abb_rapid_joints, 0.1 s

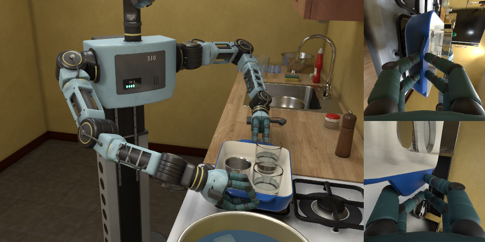R joints 51 2 -26 48 76 -49 -62, 704 25 118, 48 80 -38, 19 32 93, 1, tips 19 -12 131, 19 5 129, -19 5 130, -19 -5 130. L joints 90 99 -121 122 5 14 -119, 465 278 121, 71 -62 -34, 26 -22 94, 1, tips 19 6 130, 19 -10 131, -19 -10 131, -19 7 130. Torso joints 767. Camera 1249 -518 622, -79 49 -37, 52 85 1
T_ROB_R: MoveAbsJ [51.4,2.0,-25.7,47.7,76.0,-49.0,-61.7], vmax, fine, tool0;
T_ROB_R: g_MoveTo 0.9;
T_ROB_R: Set_thumb [18.8,-11.8,130.9];
T_ROB_R: Set_index [18.6,5.3,129.0];
T_ROB_R: Set_middle [-18.6,4.8,129.8];
T_ROB_R: Set_ring [-18.6,-4.8,129.8];
T_ROB_L: MoveAbsJ [89.8,99.1,-120.8,122.1,5.3,14.1,-118.5], vmax, fine, tool0;
T_ROB_L: g_MoveTo 0.7;
T_ROB_L: Set_thumb [18.6,6.5,129.5];
T_ROB_L: Set_index [18.6,-10.5,131.2];
T_ROB_L: Set_middle [-18.6,-9.9,131.1];
T_ROB_L: Set_ring [-18.6,7.1,129.6];
Set_torso [766.8];

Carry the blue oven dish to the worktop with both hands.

T_ROB_R: MoveAbsJ [51.1,2.5,-25.7,48.8,76.0,-49.4,-60.8], vmax, fine, tool0;
T_ROB_R: g_MoveTo 0.5;
T_ROB_R: Set_thumb [18.6,13.7,116.8];
T_ROB_R: Set_index [18.6,-21.4,111.1];
T_ROB_R: Set_middle [-18.6,-26.7,106.2];
T_ROB_R: Set_ring [-18.6,26.6,106.2];
T_ROB_L: MoveAbsJ [89.5,99.6,-120.4,122.6,4.7,14.0,-118.3], vmax, fine, tool0;
T_ROB_L: g_MoveTo 0.0;
T_ROB_L: Set_thumb [18.6,-12.6,118.5];
T_ROB_L: Set_index [18.6,24.7,105.8];
T_ROB_L: Set_middle [-18.6,25.1,105.1];
T_ROB_L: Set_ring [-18.6,-22.6,109.2];
Set_torso [767.7];
